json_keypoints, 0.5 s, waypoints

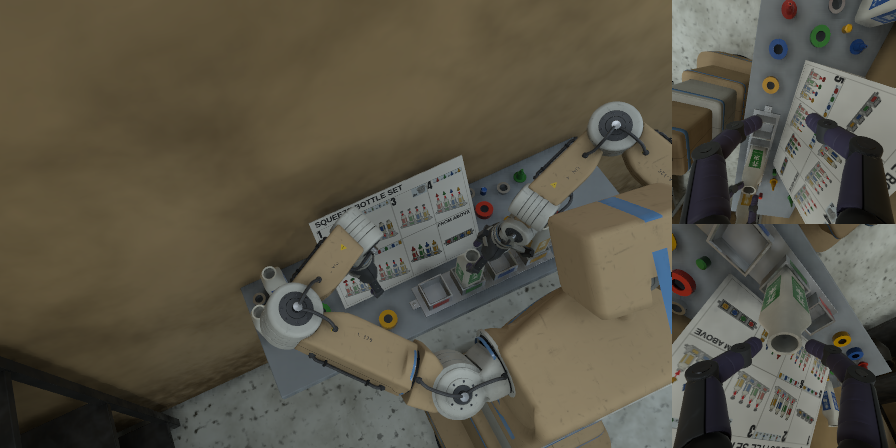R 319 42 970, 25 24 -94, -70 71 0, 45, tips 0 -31 146, 0 30 147. L 342 318 1055, 1 -2 -100, 96 30 1, 45, tips 0 31 146, 0 -31 146. Base. Camera -113 416 2286, 45 -7 -89, -40 -91 -13
{"right": {"points": [289.2, 12.6, 1082.0, 341.7, 18.9, 969.5, 295.9, 65.1, 969.5], "thumb": [0.0, -31.2, 145.9], "index": [0.0, 30.4, 146.5]}, "left": {"points": [340.4, 320.4, 1174.9, 373.4, 327.8, 1055.2, 311.0, 308.5, 1054.7], "thumb": [0.0, 31.1, 145.9], "index": [0.0, -30.8, 146.2]}, "base": [0.0, 0.0, 0.000]}

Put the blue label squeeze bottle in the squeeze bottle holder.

{"right": {"points": [302.1, -78.7, 1128.1, 346.7, -80.6, 1012.0, 300.5, -33.9, 1012.1], "thumb": [0.0, -31.3, 145.9], "index": [0.0, 31.0, 146.6]}, "left": {"points": [402.0, 446.8, 1142.2, 452.9, 440.9, 1028.8, 397.7, 406.2, 1024.7], "index": [0.0, -30.7, 146.3]}}
